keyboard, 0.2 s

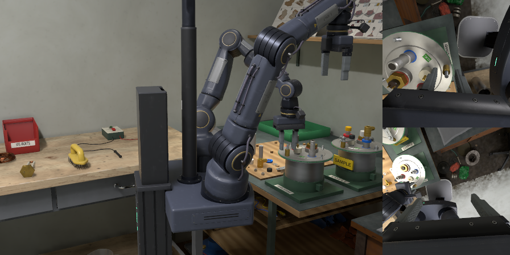R 455 160 1313, 0 100 0, 20 0 -98, 110. L 368 462 1516, 0 100 0, -99 0 -15, 39. Base. Camera 655, 0 25 97, 100 1 0

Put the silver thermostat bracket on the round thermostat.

L> d2 r39 w13 q6
